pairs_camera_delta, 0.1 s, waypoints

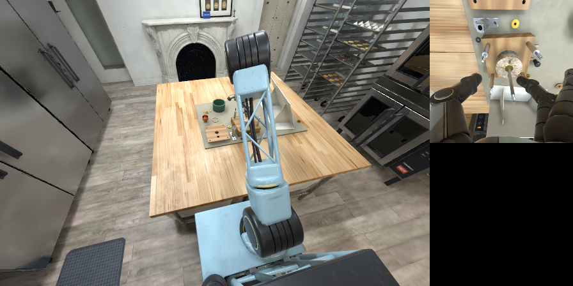R 215 -249 1055, 26 55 79, -19 -78 60, 74, tips 0 -54 176, 30 124 157, 0 43 178, -30 123 158. Base. Camera 1794, 0 -64 -77

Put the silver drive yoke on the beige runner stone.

position x=-45 y=+49 z=-12 rotation rx=-2.5 ry=-7.4 rz=+2.8 grip=-21 thumb thumb_x=+0 thumb_y=+13 thumb_z=+0 index index_x=+0 index_y=+0 index_z=+0 middle middle_x=+0 middle_y=-8 middle_z=+0 ring ring_x=+0 ring_y=+2 ring_z=-1 | base forward=+0 left=+0 turn_left=+0.0
